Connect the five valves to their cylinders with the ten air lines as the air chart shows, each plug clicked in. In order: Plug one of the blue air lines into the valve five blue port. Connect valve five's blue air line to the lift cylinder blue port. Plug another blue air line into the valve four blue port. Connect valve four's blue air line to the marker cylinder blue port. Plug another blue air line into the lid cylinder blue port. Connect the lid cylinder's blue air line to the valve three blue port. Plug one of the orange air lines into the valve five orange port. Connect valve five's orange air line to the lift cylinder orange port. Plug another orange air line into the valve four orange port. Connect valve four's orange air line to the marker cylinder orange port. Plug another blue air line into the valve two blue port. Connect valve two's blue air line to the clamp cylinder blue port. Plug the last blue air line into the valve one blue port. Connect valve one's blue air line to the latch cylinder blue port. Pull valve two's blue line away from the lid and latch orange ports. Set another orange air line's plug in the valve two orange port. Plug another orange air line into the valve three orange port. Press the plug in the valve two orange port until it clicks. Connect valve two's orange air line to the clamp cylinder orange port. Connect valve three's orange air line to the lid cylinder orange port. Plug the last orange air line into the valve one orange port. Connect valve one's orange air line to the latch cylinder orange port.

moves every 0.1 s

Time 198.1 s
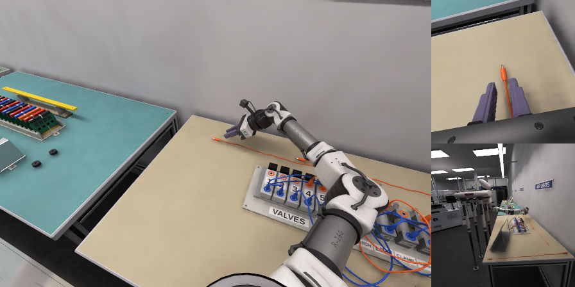C544 R512637408428565526534501594021e575593305

hold
hold
hold
hold
R489503504
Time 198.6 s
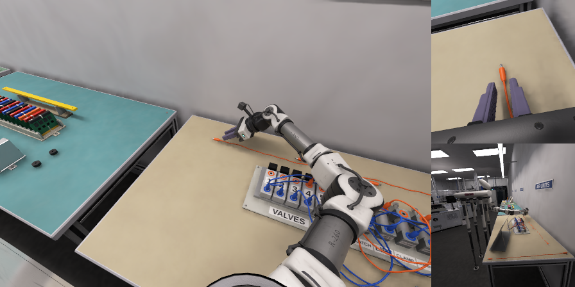C544 R511639408428565526535501594021e574594305

R479506507
R475514508
R482519507
R490517504
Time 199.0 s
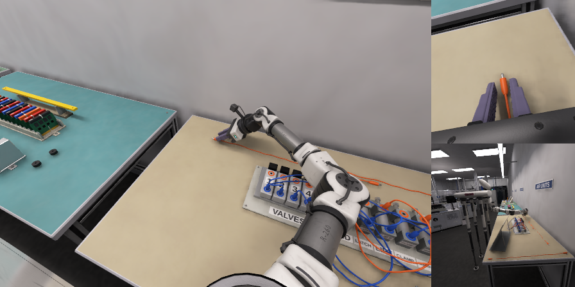C544 R503644411428565526534501594021e570596309

R496510501
hold
R501501500
hold
hold
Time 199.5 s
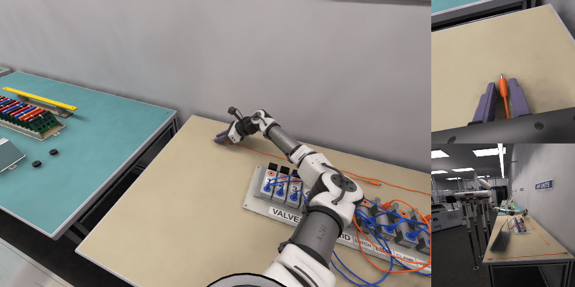C544 R502646411428565526534501594021e569598310

R501501500500500500479
hold
hold
hold
hold
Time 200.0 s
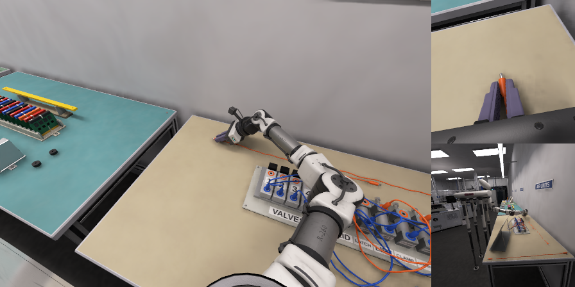C544 R502646411428564526535501594010e569598309

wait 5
R500494500
R500483500500500501500
R506468498500500499500e508477498
R515457493499500496500
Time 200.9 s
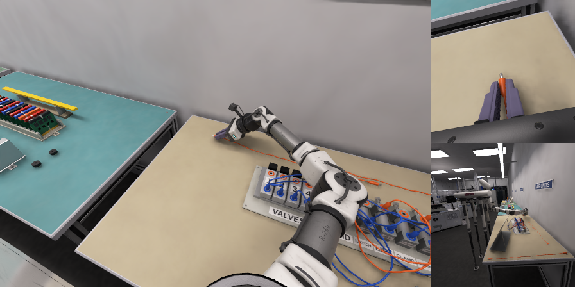C544 R503640411428565526535501594010e570594309

R528453488497501492500
R538458483494504487500
R546466479492509483500
R549473475490515481500
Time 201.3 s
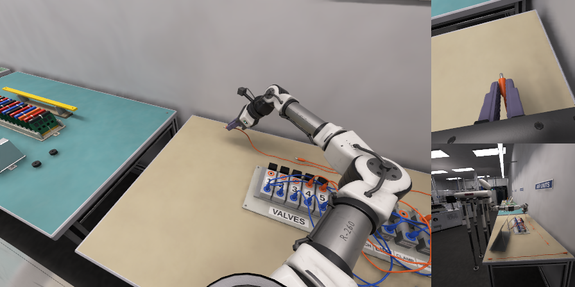C544 R517623405441577525541501591010e577575303

R551479472489519480500
R552482471487522481500
R552484470486524481500
R551486468483526482500e497462484
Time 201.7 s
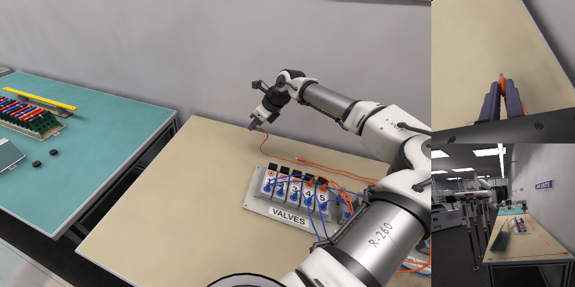C544 R538615393472593524566501575010e580553293

R550488466481527483500e499481490
R548490466479528485500e500496497
R545492465477529486500e493489504
R539494465476530489500e488485508
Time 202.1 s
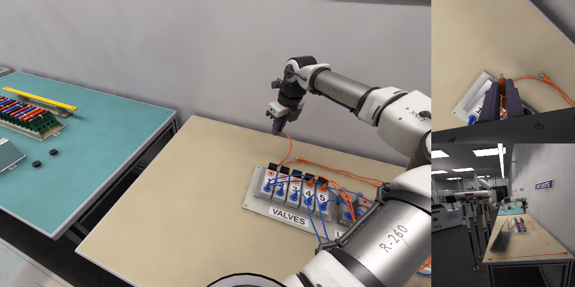C544 R555611381496600506587501549010e580546290

R534495465475531491500
R529498465475531494500
R525501465478532498500
R519504464483535501500
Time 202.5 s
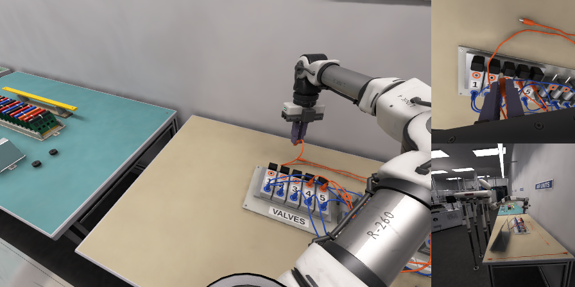C544 R570609365501595470600500502010e576543293

R513507464485537502500
R505510467485536504500
R499518472484533507500
R493526477483528509500
